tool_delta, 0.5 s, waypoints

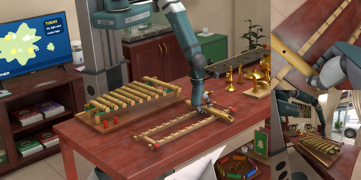R 257 736 1599, 49 80 35, -64 60 -47, 8, tips 15 30 124, 15 62 125, 7 44 69. Base. Camera 1551, -4 36 93, 100 10 0

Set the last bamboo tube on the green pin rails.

R500493490500500500492t502516495i503484494m500500495 B500500500
